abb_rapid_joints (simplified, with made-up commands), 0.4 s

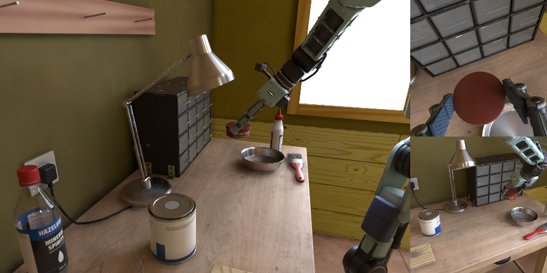R joints -10 69 -64 126 137 49 84, 429 -390 926, 45 -46 -76, -71 -70 1, 79. Torso joints 440. Camera 853 383 1192, -34 -88 -33, -93 36 1
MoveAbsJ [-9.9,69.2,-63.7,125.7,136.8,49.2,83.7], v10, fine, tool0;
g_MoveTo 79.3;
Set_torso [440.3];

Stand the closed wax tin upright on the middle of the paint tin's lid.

MoveAbsJ [-24.6,63.7,-65.3,134.9,138.0,46.7,82.6], v300, fine, tool0;
g_MoveTo 67.7;
